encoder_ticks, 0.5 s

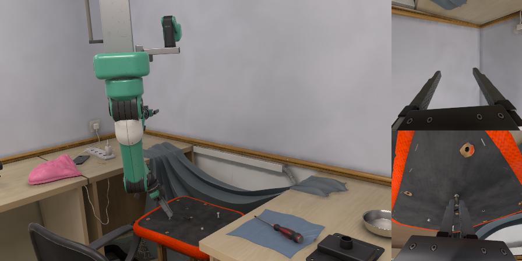R joints -80 7 82 153 88 -83, 161 86 665, 44 -6 -89, 26 96 7, 12. L joints 70 8 128 0 -51 0, 172 674 1050, 34 94 -7, -94 34 0, 80. Torso joints 220. Base. Camera -53 -1433 1399, 22 95 -22, 97 -24 -5
1138,2128,2982,3793,3050,1102,12,2845,2140,3507,2048,1473,2050,80,220,0,0,2048

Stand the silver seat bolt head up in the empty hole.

1089,2139,2929,3727,3045,1166,8,2845,2140,3506,2049,1473,2049,80,220,0,0,2048
